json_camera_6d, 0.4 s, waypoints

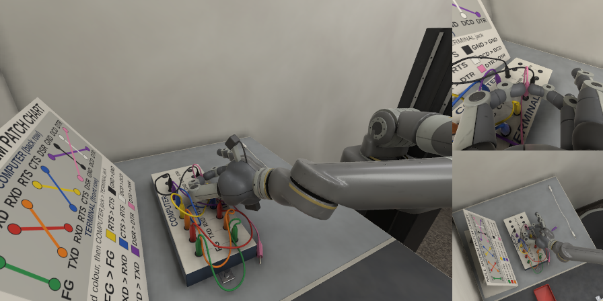R -59 69 560, -73 3 69, 63 -38 68, 3, tips 0 -16 159, 30 94 177, 0 11 161, -30 95 176. Base. Camera 1213, 1 -89 -46
{"arm": {"position": [-0.059, 0.069, 0.560], "rotation": [-0.280, -0.925, -0.257, 0.627, -0.379, 0.681], "gripper": 0.003, "thumb": [0.000, -0.016, 0.159], "index": [0.030, 0.094, 0.177], "middle": [0.000, 0.011, 0.161], "ring": [-0.030, 0.095, 0.176]}, "base": [0.000, 0.000, 0.000]}

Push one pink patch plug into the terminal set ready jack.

{"arm": {"position": [-0.056, 0.073, 0.559], "rotation": [-0.284, -0.924, -0.255, 0.627, -0.380, 0.680], "gripper": 0.000, "thumb": [0.000, -0.008, 0.154], "index": [0.030, 0.094, 0.176], "middle": [0.000, -0.002, 0.154], "ring": [-0.030, 0.095, 0.176]}, "base": [0.000, 0.000, 0.000]}
